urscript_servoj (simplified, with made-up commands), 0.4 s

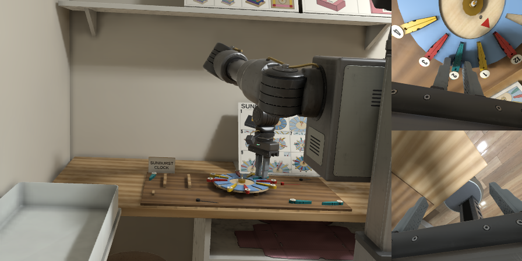R joints 134 43 -118 132 -72 26 -154, 403 -284 258, 0 0 -100, -50 -87 0, 110. L joints 100 19 -121 90 -62 9 101, 557 184 53, 0 0 -100, 86 50 0, 23. Torso joints 706. Camera -963 526 488, 98 -6 -19, -6 -100 5
right: servoj([2.3433, 0.7443, -2.0603, 2.3028, -1.2495, 0.4537, -2.6962])
right: rq_move(0)
left: servoj([1.7440, 0.3321, -2.1105, 1.5750, -1.0895, 0.1647, 1.7637])
left: rq_move(203)
set_torso([0.706])

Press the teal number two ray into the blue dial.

left: servoj([1.7508, 0.3346, -2.1074, 1.5779, -1.0951, 0.1704, 1.7631])
left: rq_move(255)
